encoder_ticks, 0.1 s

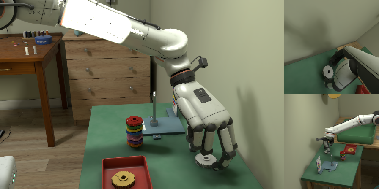R joints -1 26 87 -60 71 69, 710 -111 29, 0 0 -100, 35 -94 0, 66, tips 21 23 177, 34 110 178, 9 110 177, -14 57 94, -30 56 84. Torso joints 321. Base. Camera 393 -658 454, 24 89 -39, 97 -26 -1
2041,2341,3036,1363,2855,2835,66,21,23,177,34,110,178,9,110,177,-14,57,94,-30,56,84,321,0,0,2048

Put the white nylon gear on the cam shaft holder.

2042,2346,3044,1362,2842,2849,62,21,27,177,34,107,178,9,108,177,-14,57,94,-30,56,84,321,0,0,2048
